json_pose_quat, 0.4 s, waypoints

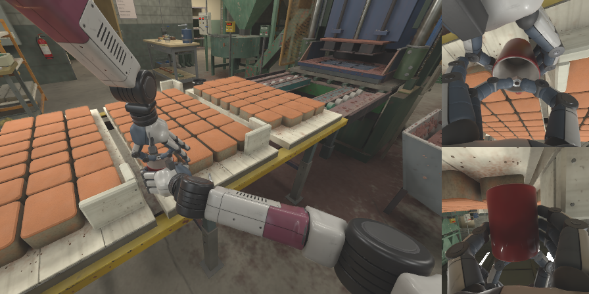R 573 347 895, 52 77 -37, -83 56 0, 71, tips 0 -47 145, 23 40 147, 0 42 147, -23 41 147. L 578 351 938, 17 6 -98, -59 81 -5, 9, tips 0 17 129, 23 -80 145, 0 -10 131, -23 -88 141. Camera 225 30 1285, 78 28 -57, 33 -94 0
{"right": {"position": [0.573, 0.347, 0.895], "rotation": [0.496, -0.387, 0.731, 0.264], "gripper": 0.071, "thumb": [0.000, -0.047, 0.145], "index": [0.023, 0.040, 0.147], "middle": [0.000, 0.042, 0.147], "ring": [-0.023, 0.041, 0.147]}, "left": {"position": [0.578, 0.351, 0.938], "rotation": [0.088, -0.309, 0.947, 0.003], "gripper": 0.009, "thumb": [0.000, 0.017, 0.129], "index": [0.023, -0.080, 0.145], "middle": [0.000, -0.010, 0.131], "ring": [-0.023, -0.088, 0.141]}}

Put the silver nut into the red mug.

{"right": {"gripper": 0.056, "thumb": [0.000, -0.014, 0.139], "index": [0.023, 0.023, 0.145], "middle": [0.000, 0.024, 0.144], "ring": [-0.023, 0.023, 0.145]}, "left": {"gripper": 0.013, "thumb": [0.000, 0.019, 0.129], "middle": [0.000, -0.013, 0.132], "ring": [-0.023, -0.089, 0.140]}}
